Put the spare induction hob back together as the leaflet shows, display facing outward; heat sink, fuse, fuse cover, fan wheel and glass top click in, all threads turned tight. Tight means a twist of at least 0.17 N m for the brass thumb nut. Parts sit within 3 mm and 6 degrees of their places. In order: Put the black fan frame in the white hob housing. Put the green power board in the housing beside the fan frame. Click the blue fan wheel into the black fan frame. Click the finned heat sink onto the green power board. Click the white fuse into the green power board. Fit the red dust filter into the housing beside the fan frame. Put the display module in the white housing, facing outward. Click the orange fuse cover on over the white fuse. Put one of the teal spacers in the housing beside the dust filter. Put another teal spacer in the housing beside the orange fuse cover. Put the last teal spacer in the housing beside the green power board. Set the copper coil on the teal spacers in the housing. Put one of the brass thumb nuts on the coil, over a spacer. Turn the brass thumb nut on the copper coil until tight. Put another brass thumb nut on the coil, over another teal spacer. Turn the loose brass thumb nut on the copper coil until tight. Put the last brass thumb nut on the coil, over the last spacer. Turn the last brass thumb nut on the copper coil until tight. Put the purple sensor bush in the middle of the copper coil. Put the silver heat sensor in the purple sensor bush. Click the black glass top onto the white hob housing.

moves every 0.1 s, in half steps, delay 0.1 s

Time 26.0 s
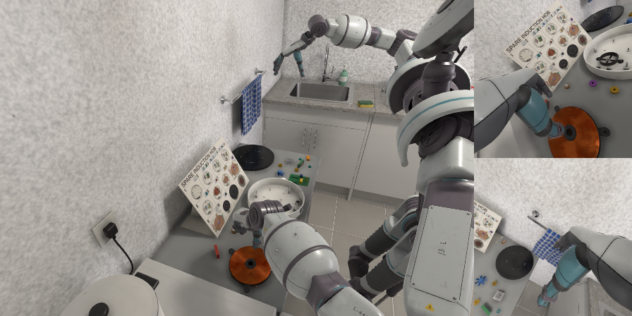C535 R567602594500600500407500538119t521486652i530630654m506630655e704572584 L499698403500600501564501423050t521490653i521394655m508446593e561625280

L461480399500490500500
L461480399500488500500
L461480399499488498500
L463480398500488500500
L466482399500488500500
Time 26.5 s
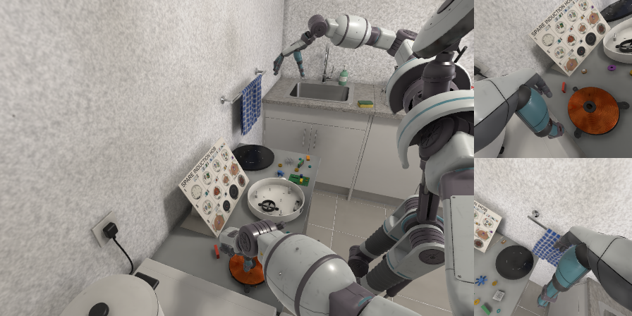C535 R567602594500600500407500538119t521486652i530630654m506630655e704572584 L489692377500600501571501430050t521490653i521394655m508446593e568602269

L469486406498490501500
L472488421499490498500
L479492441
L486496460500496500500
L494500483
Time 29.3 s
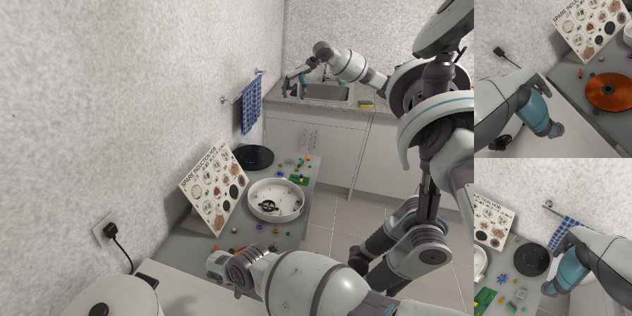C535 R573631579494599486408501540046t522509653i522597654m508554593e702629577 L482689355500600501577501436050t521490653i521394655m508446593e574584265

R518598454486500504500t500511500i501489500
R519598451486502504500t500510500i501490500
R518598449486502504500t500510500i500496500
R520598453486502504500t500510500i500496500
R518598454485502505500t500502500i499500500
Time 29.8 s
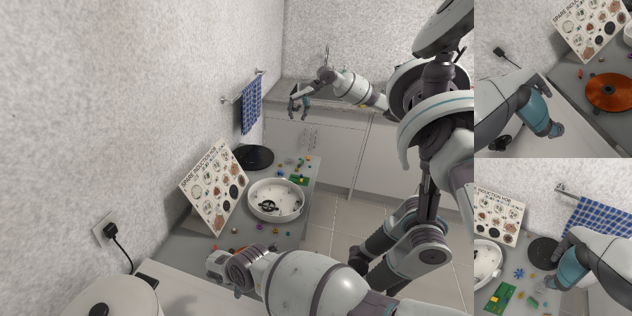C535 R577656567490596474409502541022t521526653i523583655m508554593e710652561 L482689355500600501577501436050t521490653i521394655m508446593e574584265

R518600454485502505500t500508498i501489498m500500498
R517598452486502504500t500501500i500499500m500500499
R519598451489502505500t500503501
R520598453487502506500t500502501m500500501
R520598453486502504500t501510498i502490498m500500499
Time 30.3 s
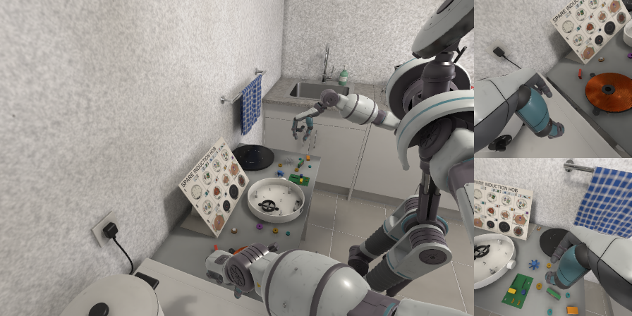C535 R581681554485592463409503542014t521533653i523579654m509554592e720667541 L482689355500600501577501436050t521490653i521394655m508446593e574584265

R518598454486502504500t500502500i500501501m500500501
R517598452487502506500i499503501e527534417
R518594454487502506500m500500501e524532420 L500500500
R516584459489502505500e520524433
R514568469491502504500e514516449
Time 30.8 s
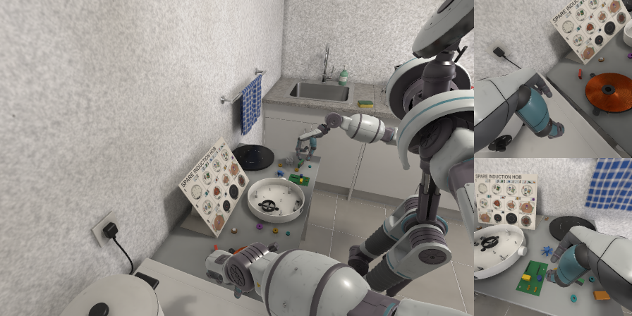C535 R586706542480586452410503543010t522536653i523580655m509554593e728676521 L481689355500600501577501436050t521490653i521394655m508446593e574584265

R508544479495500503500
R506526489496500502500
R502512495
hold
hold
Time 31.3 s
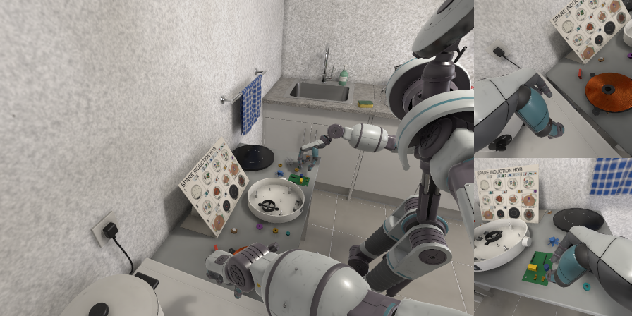C535 R588717537478582448410504543011t522536654i523580655m509554593e730679513 L482689355500600501577500436050t521490653i521394655m508446593e574584265

hold
hold
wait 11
R491498485
R481496469
R474492455500502500500
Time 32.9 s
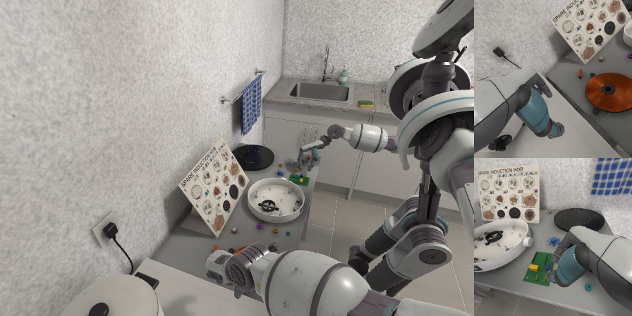C535 R587717536478583448410504543011t522536654i523580655m509554593e730679513 L482689355500600501577500436050t521490653i521394655m508446593e574584265

R473492451
R474496455
R478504462
R487520477
R495534489
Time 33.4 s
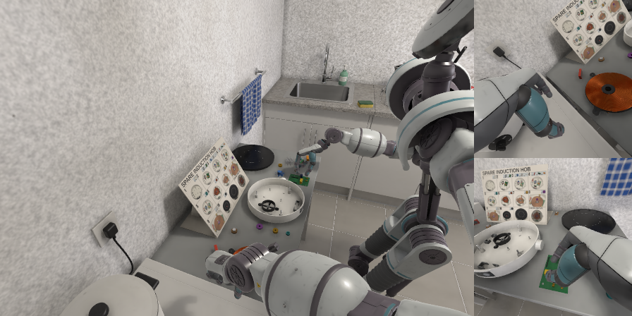C535 R580717524478583448410504544011t522536654i523580655m509554593e726683508 L482689355500600501577500436050t521490653i521394655m508446593e574584265

R498538496
R499536498
R500526500
R500518500
R500508500
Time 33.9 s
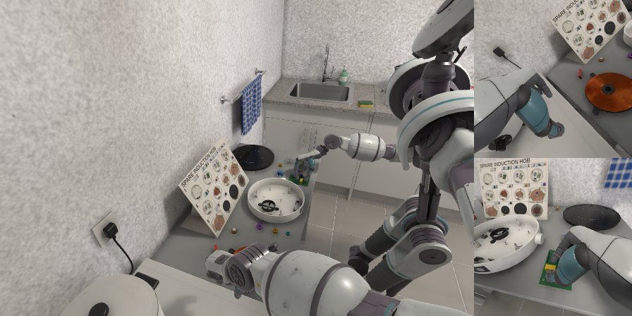C535 R580725523478582448410504544011t522536654i523580655m509554593e725685506 L482689355500600501577500436050t521490653i521394655m508446593e574584265

hold
hold
Rt500504500i501497500
Rt500507500i501494500
Ri501494500
Rt500506500i501494500
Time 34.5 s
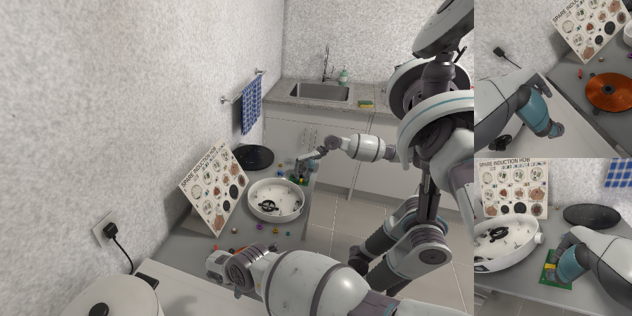C535 R580726523478583448410504544004t522541654i524576655m509554593e725685506 L482689355500600501577500436050t521490653i521394655m508446593e574584265

Rt500505500i501494500
Rt500501499i500498499
Rt500507497i501492497m500500498
Rt501515495i502486495m500499496
Rt502519493i503482493
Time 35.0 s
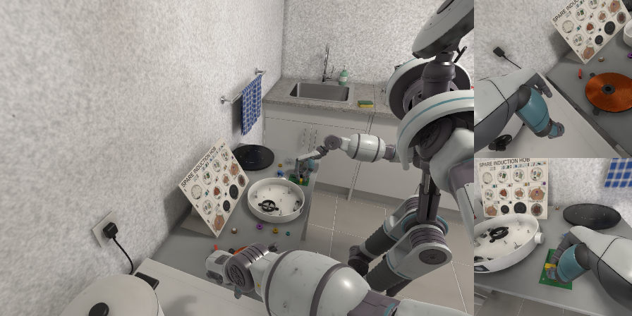C535 R580726523478583448410504544000t521544653i524572655m509554592e725685506 L482689355500600501577500436050t521490653i521394655m508446593e574584265

R500500500m500500496
Rm500500496
Rm500500496
Rm500500496
hold
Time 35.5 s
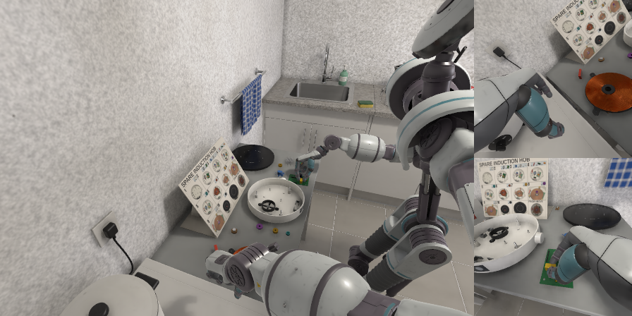C535 R580726523478583448410504544000t521545652i524572655m509554586e725685506 L482689355500600501577500436050t521490653i521394655m508446593e574584265

R500496500m500500496
R500492500
R500486500m500500497
R500480500m500501498
R500466500e497500504
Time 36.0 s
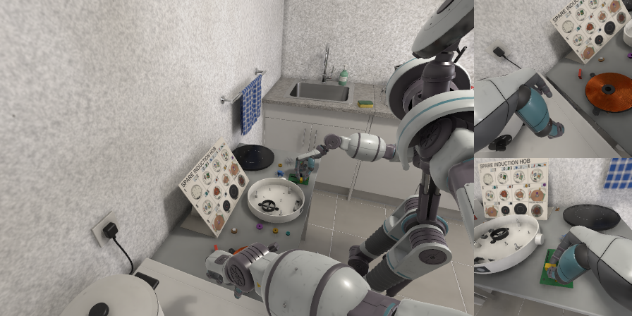C535 R580724523478583448410504544000t521545652i524572655m509554580e725685506 L482689355500600501577500436050t521490653i521394655m508446593e574584265

R497454499t503517495m500502498
R489446494
R478446486
R454452468
R433460452
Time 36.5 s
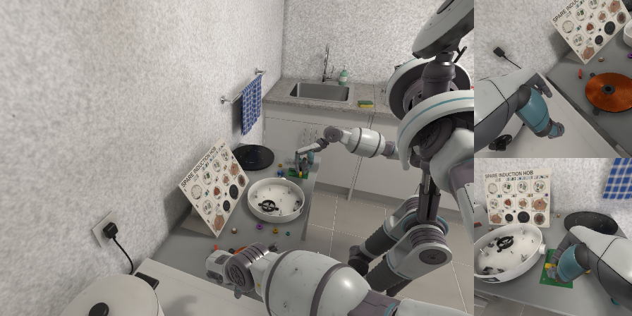C535 R577712521478583448410504544000t521545653i524572655m509556578e723685508 L482689355500600501577501436050t521490653i521394655m508446593e574584265

R418472437
R413484428
R414490421e407546466
R417492422500500500500
R425494429
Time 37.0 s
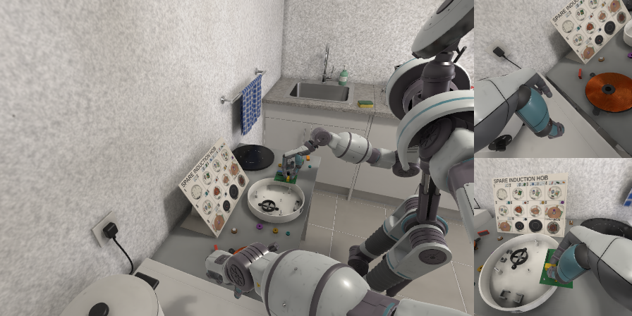C535 R556707504478583448410504544000t521545653i524572655m509556578e703696506 L481689355500600501577500436050t521490653i521394655m508446593e574584265

R435500442
R451508461
R465518477
R482536489
R493550494
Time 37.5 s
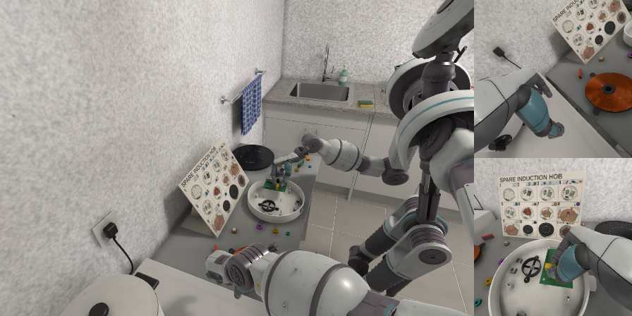C535 R542709492479583448410505544000t521545653i524572655m509556578e686702499 L481689355500600501577500436050t521490653i521394655m508446593e574584265

R499546498
R500532500
R500516500
hold
hold
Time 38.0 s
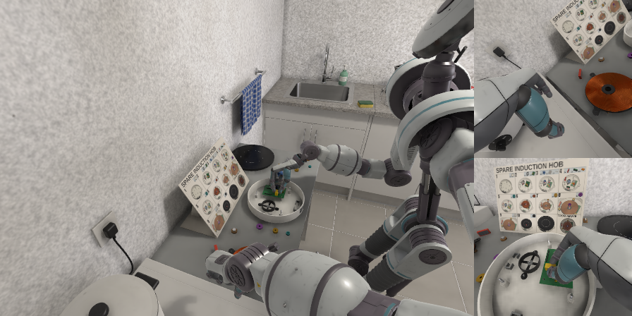C535 R542717492478583448410504544000t521545653i524572655m509556578e688702497 L482689355500600501577500436050t521490653i521394655m508446593e574584265

hold
Rt504518494
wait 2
R500502500500502500500
R498506501502506499500
R497510499503508501500
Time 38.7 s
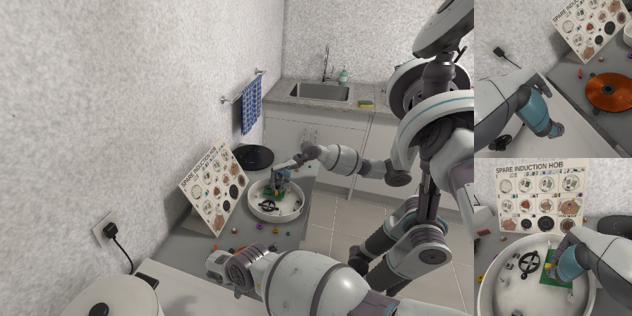C535 R542717492478583448411504545000t522545653i525572655m509556578e688702496 L482689355500600501577500436050t521490653i521394655m508446593e574584265

R499512498503508501500
hold
R500506500
R500504500500502500500
R500506500
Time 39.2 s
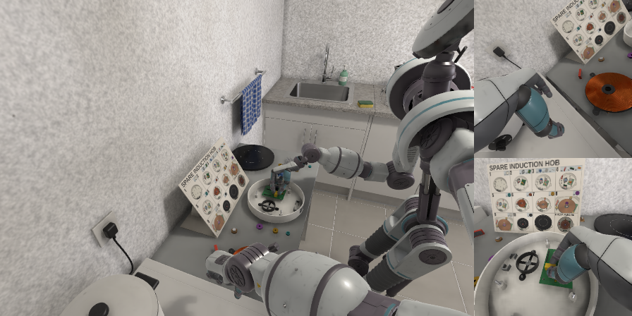C535 R541720492475583451413503549000t522545653i525572655m509556578e689703492 L482689355500600501577501436050t521490653i521394655m508446593e574584265

R500504500
R500504500
R500508500
R500510500
R500510500
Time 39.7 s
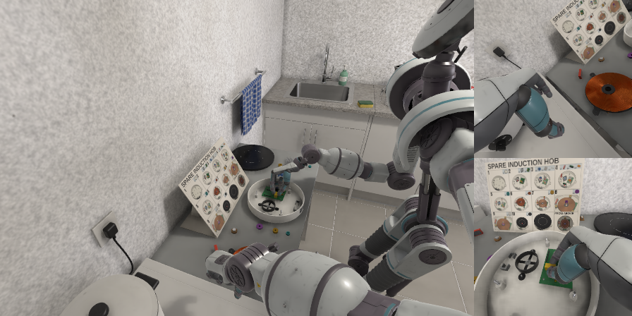C535 R541721492475583451413503550000t522545653i525572655m509556578e689703491 L482689355500600501577501436050t521490653i521394655m508446593e574584265

R500508500
R500506500
R500508500
R500510500
R500500500
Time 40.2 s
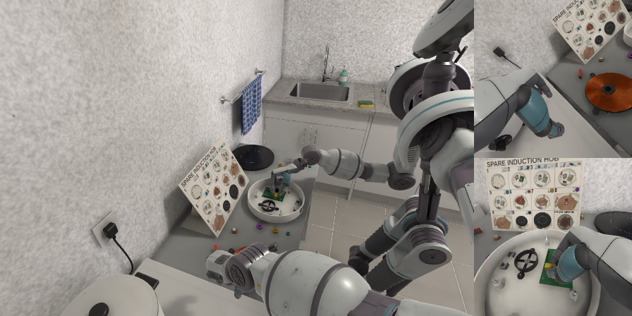C535 R541723492475583451413503550000t522545653i525572654m509556578e690703491 L482689355500600501577501436050t521490653i521394655m508446593e574584265

hold
hold
hold
hold
hold
R500500500t503513496i502487496
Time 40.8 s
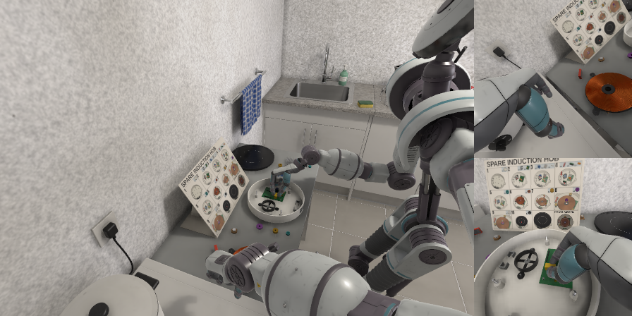C535 R541723492475583451413504550000t522545653i525572655m509556578e690703491 L482689355500600501577500436050t521490653i521394655m508446593e574584265

R500498500t501505499i501495499
Rt500499500i500501500
hold
Rt500499500
Ri500500499
R500498500t500497500i499503500
R500494500t500497500i499504500
R500484500t501497500m500500501
R500472500t500498500i500501500m500500502
R500456500m500499505
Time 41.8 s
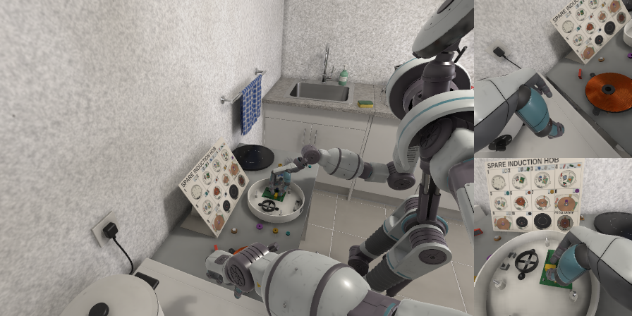C535 R541722492475583451413503550006t522540653i524577655m509556578e689703491 L482689355500600501577501436050t521490653i521394655m508446593e574584265

R498446501m500499507
R500454500i500501500m500497508
R500468500m500499508
R500484500m500500506
Rt500499500m500500503
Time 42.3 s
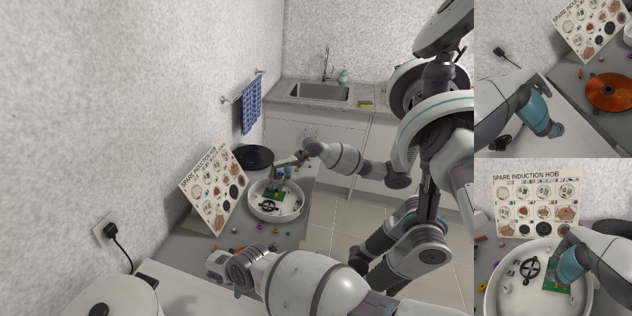C535 R541710492475583451413503550007t522539653i524578655m509553589e686703493 L482689355500600501577500436050t521490653i521394655m508446593e574584265

Rm500501502
hold
hold
Rt500495501i499507502
Rt499479503i497524503
Rt500463502i498536501
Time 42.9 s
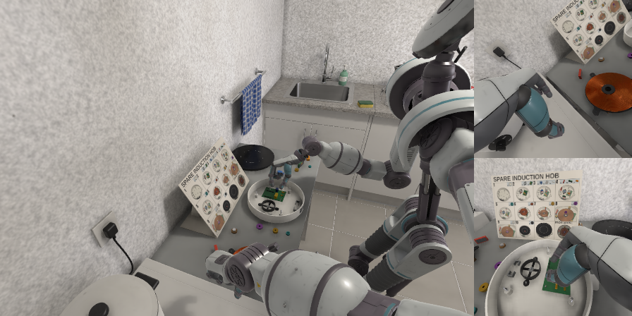C535 R541709492475583451413503550014t521535654i523584656m509555593e686703493 L482689355500600501577500436050t521490653i521394655m508446593e574584265

Rt500459498i499540496
Rt500470495i500526495
Rt500484496
Ri500504499
hold
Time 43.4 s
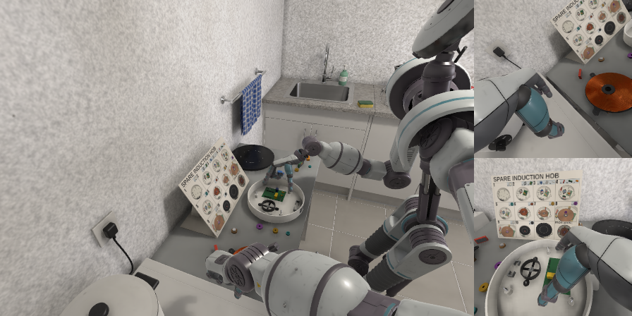C535 R541709492475583451413503550082t521488652i521627654m509555593e686703493 L482689355500600501577501436050t521490653i521394655m508446593e574584265

hold
R502500508502500499500t500508501i500497501
R504500518505500497500t500512502i500493502
R508500532509500496500t500513501i500490502
R511502541511500495500t500511500i500489501
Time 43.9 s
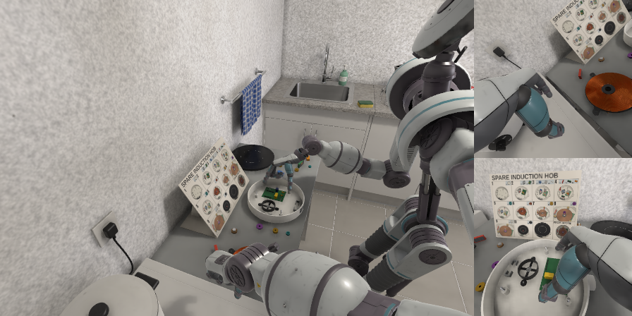C535 R542709494476585453413503550073t521496653i521624654m509555593e686703495 L482689355500600501577501436050t521490653i521394655m508446593e574584265

R514504553514502491500t500510500i500490500
R515506559515502491500t500510500i500490500
R515504561518502492500t500509497i500490499
R516504563518502492500t501510491i500490495
R516504563518502492500t502510484i501491489
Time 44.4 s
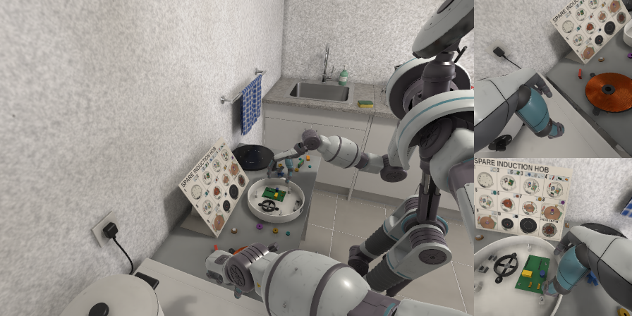C535 R546711509481592465414502551047t522513652i522605654m509555593e687700503 L482689355500600501577500436050t521490653i521394655m508446593e574584265

R516504563517502490500t502509484i502491485
R515506561517502490500t501506489i502492486
R515504561517502490500t500507495i502492492
R516506563517502490500t500506499i501491497
R516504563518502492500t500502499i500497499
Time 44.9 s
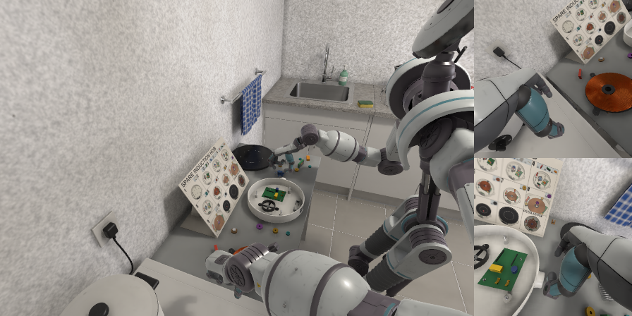C535 R550712526489597479415502553025t524527633i525590636m509555593e687697513 L482689355500600501577500436050t521490653i521394655m508446593e574584265

R516506563518502492500i500497500
R515506559517502490500t500499500i500498500
R513504556515502491500t500503500
R512504550514502491500t500501500i500498499
R511504541513500494500t501505499i501495498m500500497
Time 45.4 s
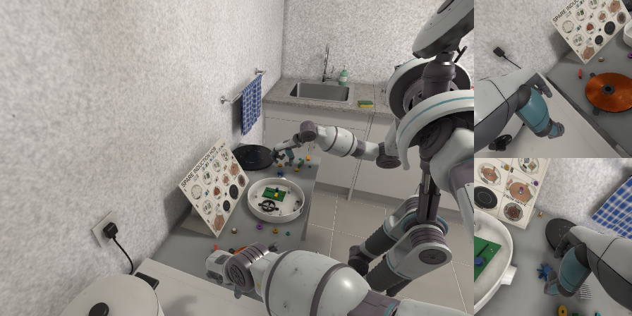C535 R554714542496600493416501555020t524529633i525585635m509555593e688693521 L482689355500600501577501436050t521490653i521394655m508446593e574584265

R509502533511500495500t500502500i500501500m500499500
R506502522i500499500
R502500514504500498500i500502501m500500502
R502500508
hold
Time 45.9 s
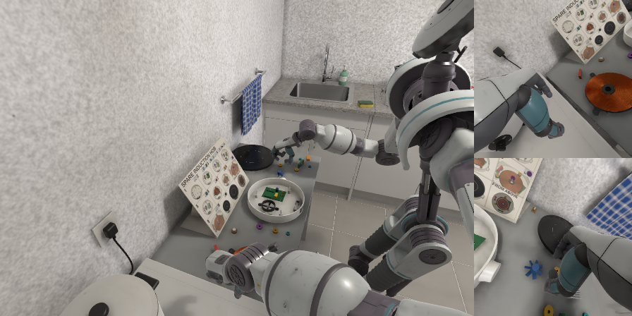C535 R556714549500600500416500555017t524531633i526583635m509554593e689691525 L482689355500600501577500436050t521490653i521394655m508446593e574584265

hold
hold
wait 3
R493512486500502500500
R485524472502504499500
R481536465
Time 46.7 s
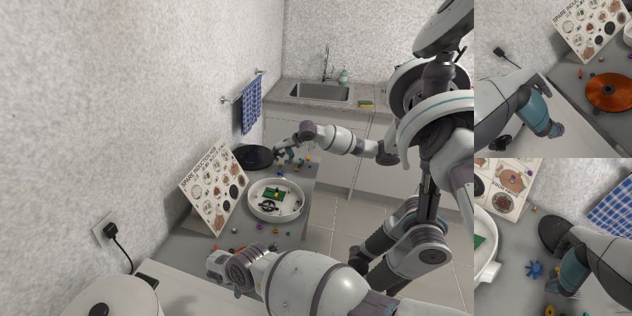C535 R556715548500600500417500555017t524531633i526584635m509554593e689692525 L482689355500600501577501436050t521490653i521394655m508446593e574584265

R484540470500502500500
R492544482500502500500
R498540492
R500532500
R501520502
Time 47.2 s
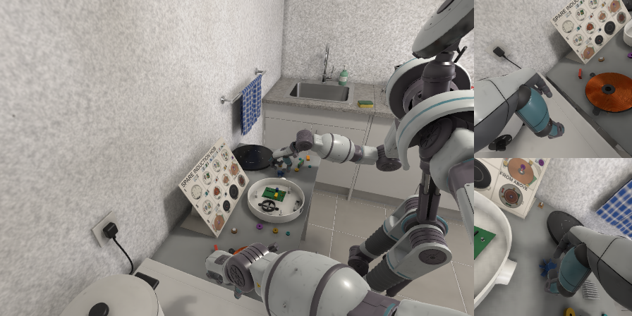C535 R553725542500600500418500557017t524531633i526584635m509554593e687695518 L482689355500600501577500436050t521490653i521394655m508446593e574584265

R500510500
R500504500
hold
hold
Rt500503500i500497500
Rt500505500i500495500
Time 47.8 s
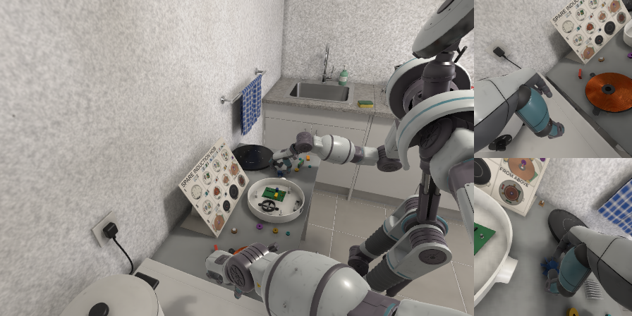C535 R553728542500600500418500557017t524531633i526584635m509554593e687695517 L482689355500600501577500436050t521490653i521394655m508446593e574584265

Ri500495500
Rt500503500i500495500
Rt500502500i500495500
Rt500502500i500495500
Rt500502500i501495500
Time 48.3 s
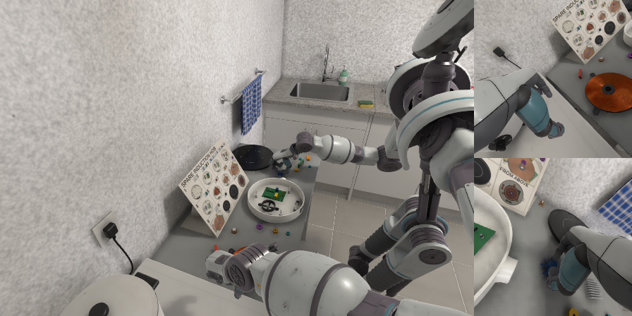C535 R553728542500600500418500557008t524537633i526576635m509554593e688695517 L482689355500600501577500436050t521490653i521394655m508446593e574584265

Rt500503500i501495500
Rt500499500i500499500
Rt500502498i500498498m500500498
Rt501505497i501496497m500499496
Rt501506497i501495497
Rm500500496
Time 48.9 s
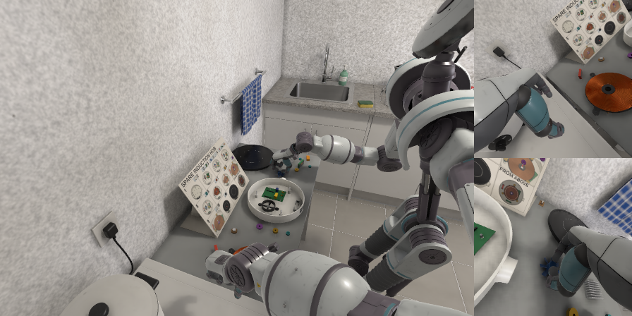C535 R553728542500600500418500557005t524538633i527573635m509554590e688695517 L482689355500600501577500436050t521490653i521394655m508446593e574584265

Rt500507498i501493497m500500496
Rm500500496
Rm500500496
hold
R500498500m500500496
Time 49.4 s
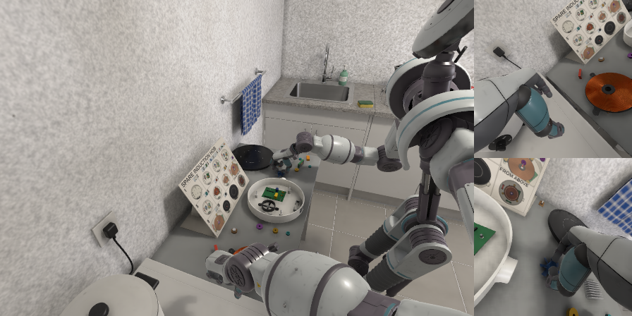C535 R553728542500600500418500557005t524538633i527573636m509554584e687695517 L482689355500600501577501436050t521490653i521394655m508446593e574584265

R500496500
R500490500m500500497
R500484500m500501498
R500474500
R500462500
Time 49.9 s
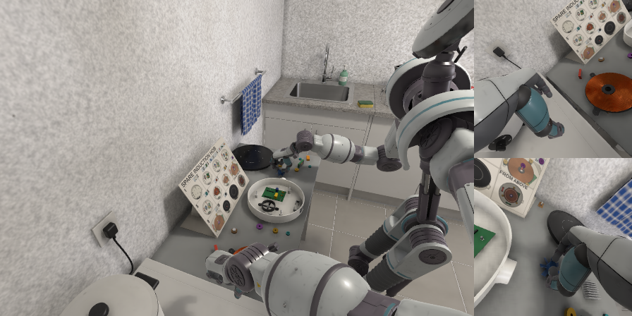C535 R553725542500600500418500557006t524538634i527573636m509555580e687695518 L482689355500600501577501436050t521490653i521394655m508446593e574584265

R497452495
R495452485
R487456462
R478462435
R470468412e452518472
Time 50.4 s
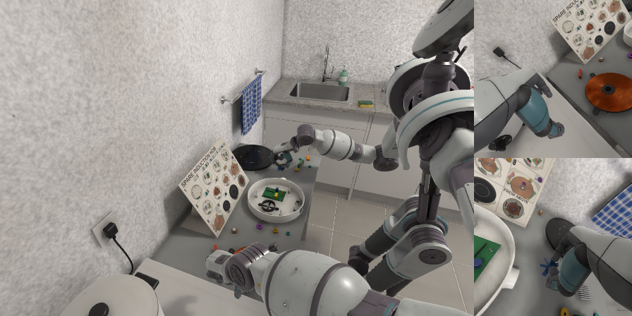C535 R552715539500600500418500557006t524538634i527573635m509555580e684696519 L482689355500600501577500436050t521490653i521394655m508446593e574584265

R468476398e446522461
R463484393e442522452
R463492392499502498500e443522445
R461496393e442520443
R461502393e445518440
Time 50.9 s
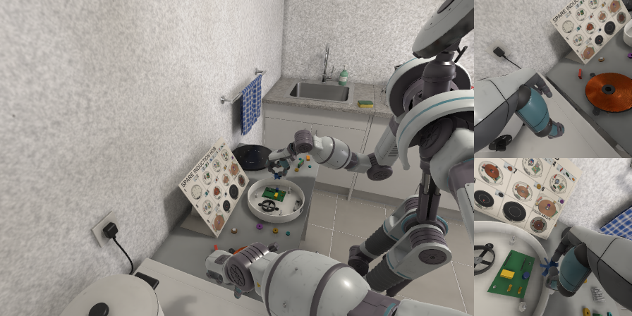C535 R542709511500600501418500558006t524538634i527573635m509555579e670701508 L481689355500600501577501436050t521490653i521394655m508446593e574584265

R461504393e447516439
R459500393e444506465
R463502402e445500491
R465498417500500500500e443492516
R474504435e453492518
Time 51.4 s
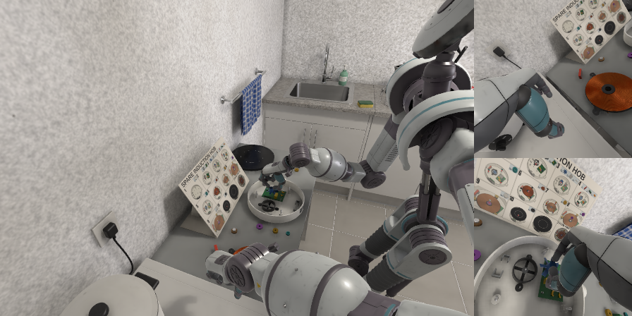C535 R533710487501600501418500558006t524538634i527573635m509555579e656704497 L482689355500600501577500436050t521490653i521394655m508446593e574584265

R479508455e470496503
R489526472e495502489
R495540485e511502490
R500546496e519502498
R502538499
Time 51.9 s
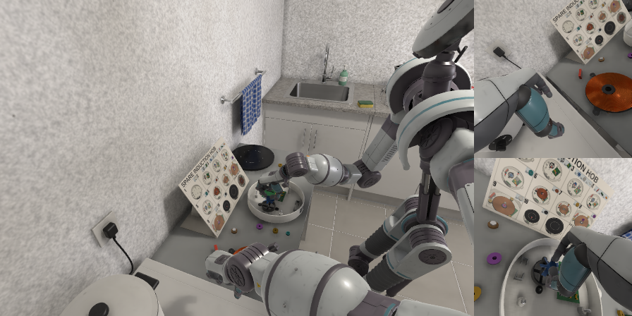C535 R528716475502600501419501558006t524538634i527573635m509555580e650703498 L482689355500600501577500436050t521490653i521394655m508446593e574584265

R500522500
R500510500
hold
hold
hold
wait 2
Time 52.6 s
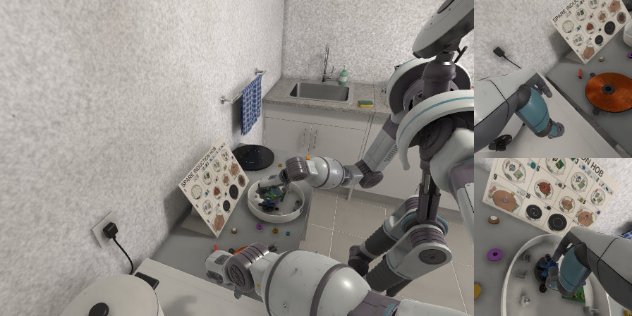C535 R528720475501600501419501558006t524538634i527573635m509555579e653703497 L482689355500600501577500436050t521490653i521394655m508446593e574584265

hold
R500502500
R500508500499500498500
R499510503
R499508503
R500506500
hold
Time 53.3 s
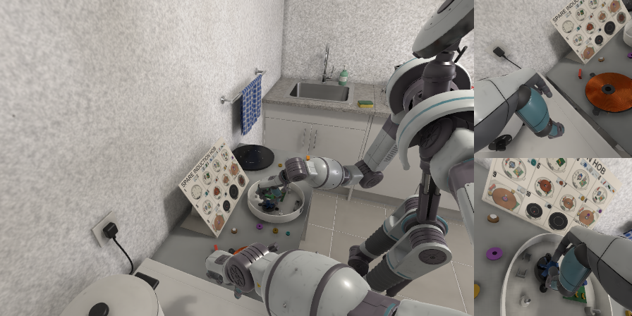C535 R528721476502600500419501558006t524538634i527573635m509555579e653703497 L482689355500600501577500436050t521490653i521394655m508446593e574584265

R500504500
hold
R500504500
R500500500
hold
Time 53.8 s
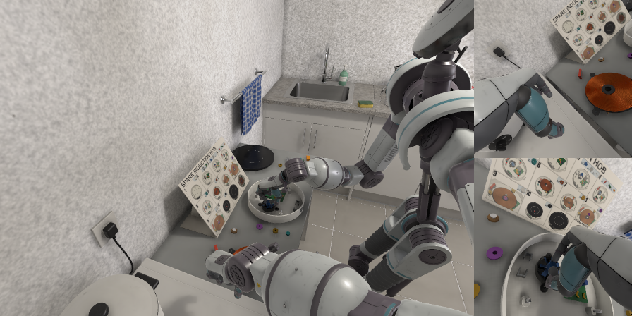C535 R528722476502600500419501558006t524538634i527573635m509555579e653703497 L482689355500600501577501436050t521490653i521394655m508446593e574584265

hold
hold
hold
hold
R500498500
R500496500
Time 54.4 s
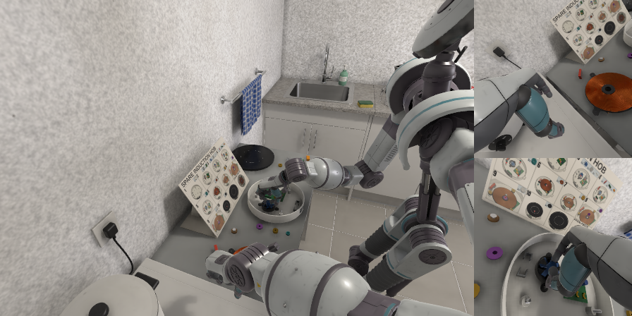C535 R528722476502600500419501558006t524538634i527573635m509555579e653703497 L482689355500600501577500436050t521490653i521394655m508446593e574584265

R500496500
hold
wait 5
R500500500499500498500
R500500500496500497500
R500502500
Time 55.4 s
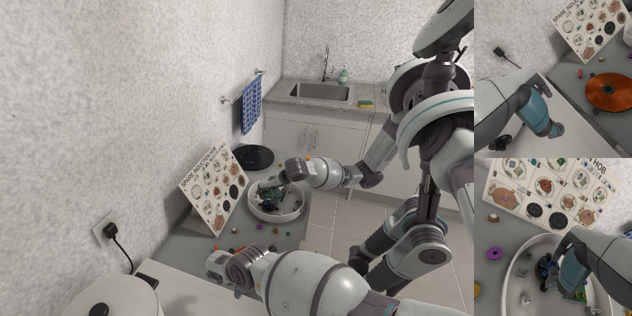C535 R528721476503600500419502558006t524538634i527573635m509555579e653703497 L482689355500600501577500436050t521490653i521394655m508446593e574584265

R500504500
R500504500
R500504500
hold
R500504500
